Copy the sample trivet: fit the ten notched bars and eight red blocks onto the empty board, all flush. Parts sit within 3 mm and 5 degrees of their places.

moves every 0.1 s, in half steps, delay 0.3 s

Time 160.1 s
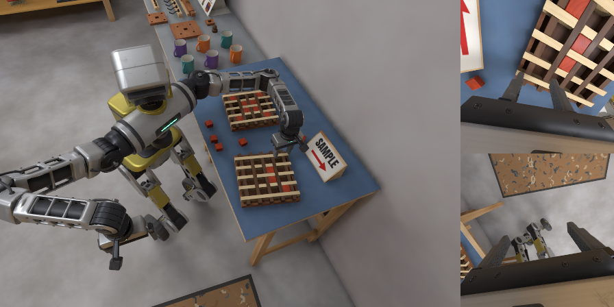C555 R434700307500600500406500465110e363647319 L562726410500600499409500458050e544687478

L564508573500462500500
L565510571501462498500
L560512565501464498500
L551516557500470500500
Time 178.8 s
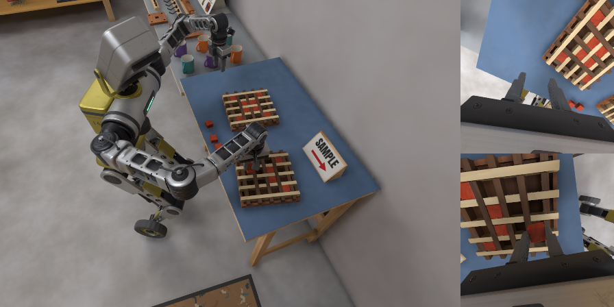C555 R525725386500600500403500477030e469671344 L492700510500600500560500420044e449677558

R505522457500508500500
R504518476
R501510491
hold
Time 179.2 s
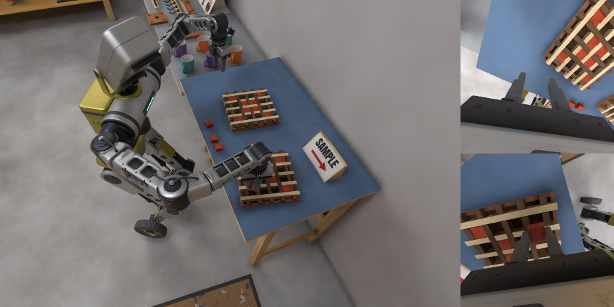C555 R527728370500600500401500487030e464672336 L492700510500600500560500420044e449677558

hold
R500500500
R500504500
R499508497498502499500
R499510497
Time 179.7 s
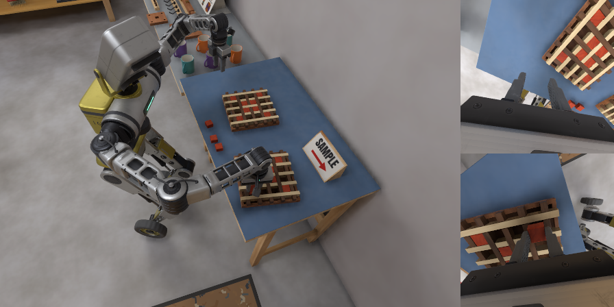C555 R527730368500600500401500487030e463674334 L492700510500600500560500420044e449677558

R501510498
R500512500
R500512500
R500512500
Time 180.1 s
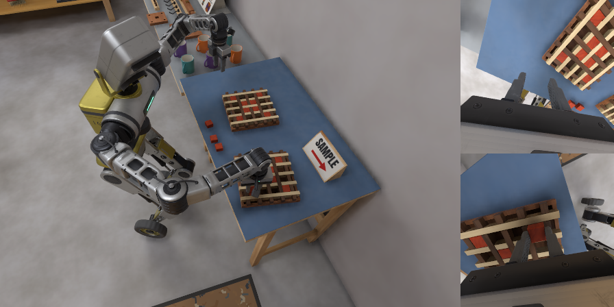C555 R527732367501600499401501488030e463674334 L492700510500600500560500420044e449677558

R500510500
R500510500
R500508500
R500504500
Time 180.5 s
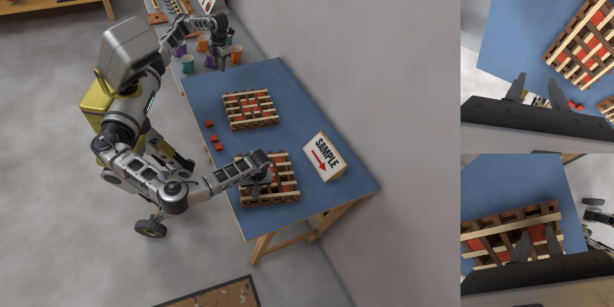C555 R527734367501600499401501488030e463675334 L492700510500600500560500420044e449677558

R500502500
hold
hold
R500500500500500500520
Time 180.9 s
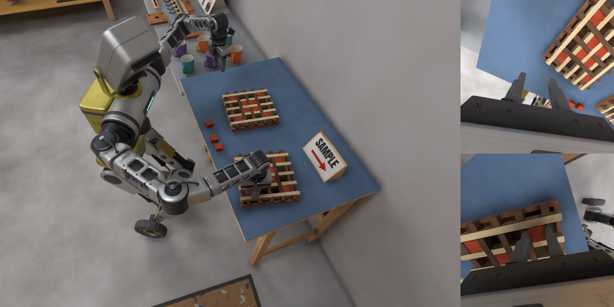C555 R527736367501600499401501488030e463676334 L492700510500600500560500420044e449677558

hold
R500500500
R498488503
R495470511500498500500
R484458530500496500500
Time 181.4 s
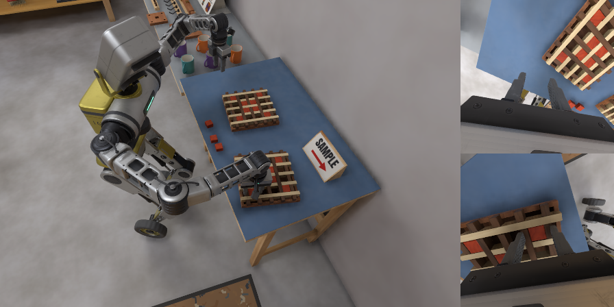C555 R527736367501600499401501488050e463676334 L492700510500600500560500420044e449677558

R473458554500494500500
R462466576500492500500
R455478590500490500500
R451490597502488501500
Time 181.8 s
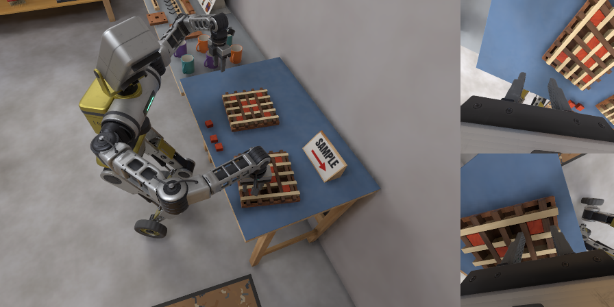C555 R526730370501600500401501487050e463674334 L492700510500600500560500420044e449677558

R449498599502488501500
R448502600500488500500e523490540
R448504600500490500500e524488546
R449504599502490501500
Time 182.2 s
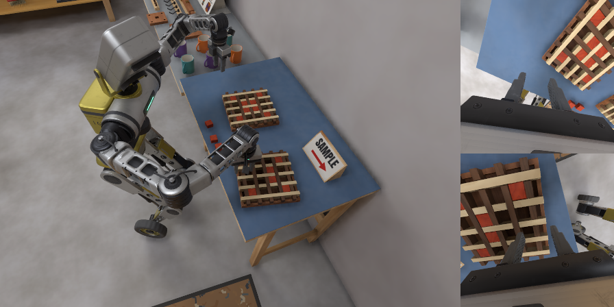C555 R517725388501600500402501480050e465670338 L492700510500600500560500420044e449677558

R451504597501488503500
R451504600500488500500
R450502601500488500500
R449502599502488501500
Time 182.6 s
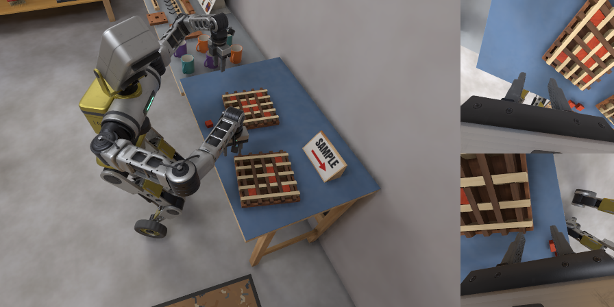C555 R506726410501600500404501472050e470669347 L492700510500600500560500420044e449677558

R451504597502490501500
R451506597500490500500
R451508597500488500500
R457512587500490500500
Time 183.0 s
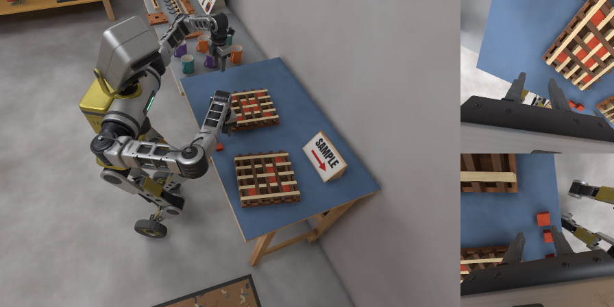C555 R495726431500600499407500464050e476668362 L492700510500600500560500420044e449677558

R462516573502492501500
R472518556503494499500
R481522538501496498500
R491518520500498500500
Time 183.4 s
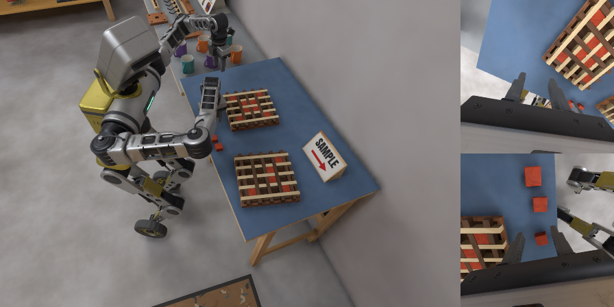C555 R484729453500600499410500456050e478669383 L492700510500600500560500420044e449677558

R497510508
hold
hold
R500502500
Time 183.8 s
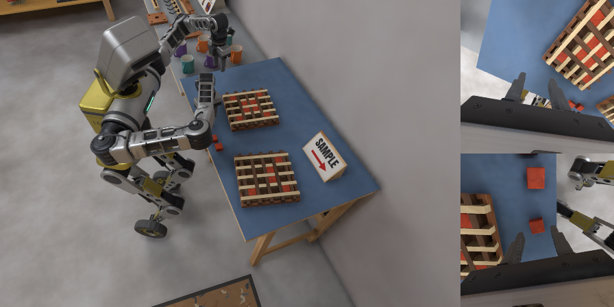C555 R481732460500600499411500454050e477671388 L492700510500600500560500420044e449677558

R501518498
R501534498
R499538497
R500532500
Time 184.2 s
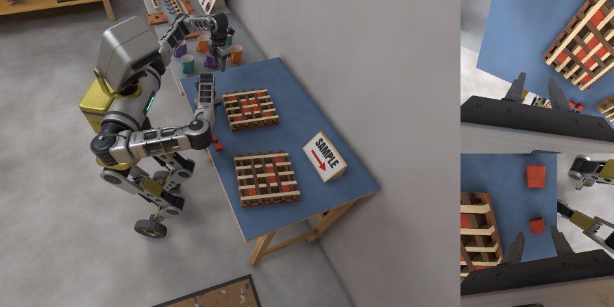C555 R481734460500600500411500454050e478672388 L492700510500600500560500420044e449677558

R500518500
R500506500
hold
hold
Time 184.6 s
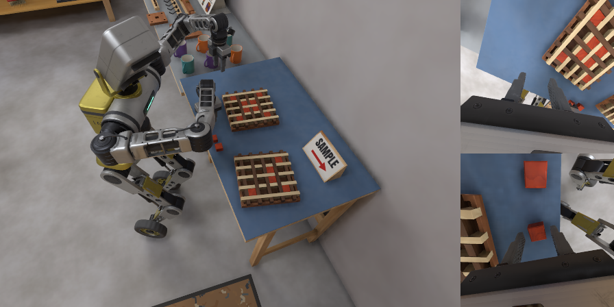C555 R481740460500600500411500454050e478675388 L492700510500600500560500420044e449677558

R500500500500500500460
R500500500500500500460
R500500500500500500460
R500500500500500500490
R502490497500500500490
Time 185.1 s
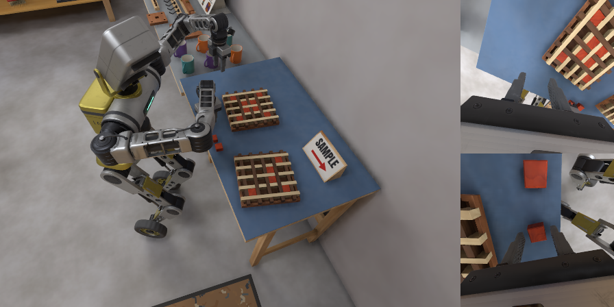C555 R481741460500600500411500454036e478675388 L492700510500600500560500420044e449677558

R505474493500502500490
R515460481500504500500
R529456462500506500500
R542458442500510500500
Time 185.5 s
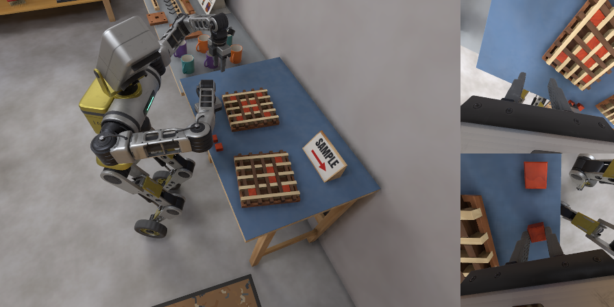C555 R481738459500600500411500454030e478674388 L492700510500600500560500420044e449677558

R551468429500514500500
R559476421500514500500
R561484418500514500500
R562490416500514500500
